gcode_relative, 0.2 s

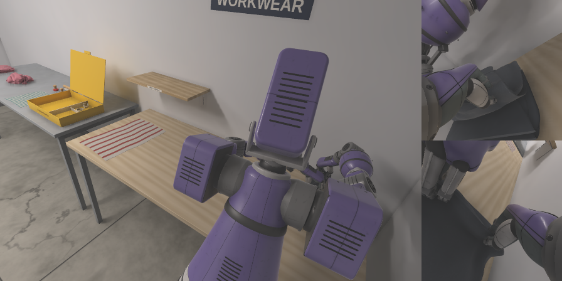R 687 -178 901, 23 -21 -95, 13 97 -18, 2, tips 20 33 125, 22 51 126, 4 49 126, -13 48 122. L 528 -154 899, 1 -23 -97, -8 97 -23, 3, tips 13 -39 124, 20 -57 125, 4 -57 125, -13 -55 122. Base. Camera -417 -70 1639, 75 40 -53, 51 -86 7

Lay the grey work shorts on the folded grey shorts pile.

T1 G91 G1 X0.6 Y3.9 Z-3.9 A0.3 B-0.2 C0.0 S0.0
T2 G91 G1 X0.6 Y4.4 Z-4.1 A0.3 B0.0 C0.0 S0.0
